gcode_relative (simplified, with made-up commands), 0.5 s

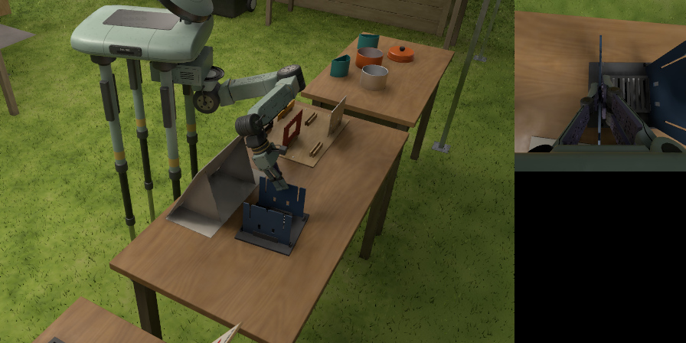R 581 -410 133, 51 -10 -85, -23 -97 -2, 3. Base. Camera 662 -1733 1183, -10 79 -60, 99 15 3

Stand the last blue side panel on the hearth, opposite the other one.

G91 G1 X0.3 Y0.0 Z-11.0 A0.0 B0.0 C0.0 S0.0
